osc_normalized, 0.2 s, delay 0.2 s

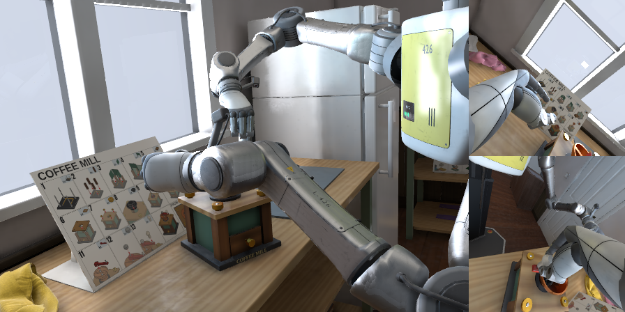R 486 -200 256, 0 7 -100, -21 97 7, 4, tips 16 35 133, 18 63 135, 7 49 67, -11 46 60. L 642 61 285, 5 -97 -24, -100 -5 0, 16, tips 15 -28 135, 17 -74 135, 7 -47 80, -11 -43 71. Base. Camera 514 845 473, 0 -97 -23, -100 2 -8

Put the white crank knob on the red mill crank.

[0.000, -0.002, -0.027, 0.000, 0.000, 0.000, 1.00, 0.000, 0.000, 0.000, 0.000, 0.000, 0.000, 0.000, 0.000, 0.000, 0.000, 0.000, 0.000, 0.000, 0.000, 0.000, 0.000, 0.000, 0.000, 0.68, 0.000, 0.000, 0.000, 0.000, 0.000, 0.000, 0.000, 0.000, 0.000, 0.000, 0.000, 0.000, 0.000, 0.000, 0.000]
